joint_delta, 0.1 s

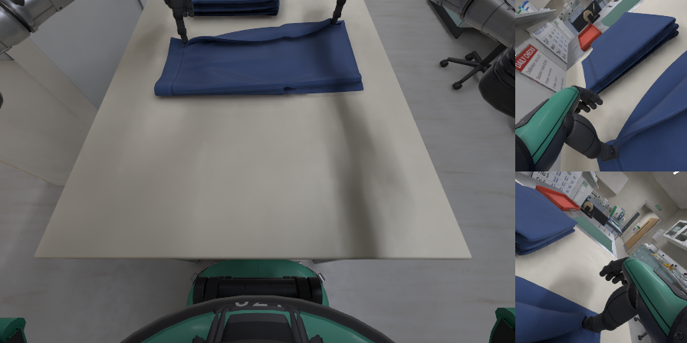R joints 99 22 -92 40 59 -31 37, 847 -211 47, 37 0 -93, 93 1 37, 80, tips 15 -1 124, 21 94 126, 4 94 126, -13 95 121, -27 95 107. L joints 93 32 -74 66 52 -60 38, 753 184 43, 11 1 -99, -99 0 -11, 80, tips 15 1 124, 21 -94 125, 4 -94 125, -13 -94 122, -28 -96 107. Torso joints 158. Base. Head 0 50. Camera 174 0 356, 44 0 -90, 0 -100 0

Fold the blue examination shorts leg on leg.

R519541457580471493576499t500500500i500500500m500500500r500500500l500501500 L495514498538484504520499t500500500i500500500m500500500r500500500l500500500 E500499
